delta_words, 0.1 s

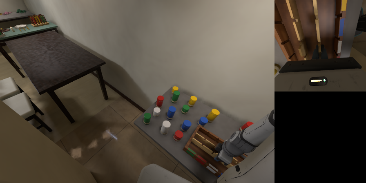R 447 725 201, 0 100 0, -69 0 -73, 5. Base. Camera 773, 0 71 71, 100 0 0

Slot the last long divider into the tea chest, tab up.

R down 16 away 1 close 5 B500500500
